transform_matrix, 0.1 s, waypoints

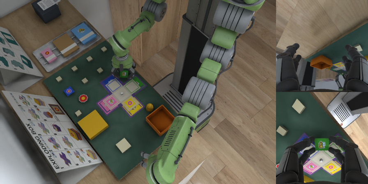R 356 -103 923, 0 -1 -100, -73 68 -1, 36, tips 18 -26 147, 18 26 146, -18 26 147, -18 -27 147. L 510 332 953, -29 -29 -91, 71 -71 0, 124, tips 18 70 147, 18 -70 147, -18 -70 147, -18 70 147. Base. Camera 727 509 2085, -27 -37 -89, -77 64 -3
right matrix: -0.683 -0.730 0.002 0.356 -0.730 0.683 -0.005 -0.103 0.002 -0.005 -1.000 0.923; gripper: 0.036; thumb: 0.018 -0.026 0.147; index: 0.018 0.026 0.146; middle: -0.018 0.026 0.147; ring: -0.018 -0.027 0.147
left matrix: 0.644 0.709 -0.288 0.510 0.647 -0.705 -0.290 0.332 -0.409 0.001 -0.913 0.953; gripper: 0.124; thumb: 0.018 0.070 0.147; index: 0.018 -0.070 0.147; middle: -0.018 -0.070 0.147; ring: -0.018 0.070 0.147
base: 0.000 0.000 0.000

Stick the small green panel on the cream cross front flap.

right matrix: -0.353 -0.936 0.002 0.357 -0.936 0.353 0.000 -0.067 -0.001 -0.001 -1.000 0.922; gripper: 0.022; thumb: 0.018 -0.022 0.146; index: 0.018 0.023 0.146; middle: -0.018 0.021 0.146; ring: -0.018 -0.022 0.146
left matrix: 0.645 0.710 -0.283 0.510 0.650 -0.704 -0.284 0.331 -0.401 0.000 -0.916 0.953; ring: -0.018 0.069 0.147
base: 0.001 0.000 0.000
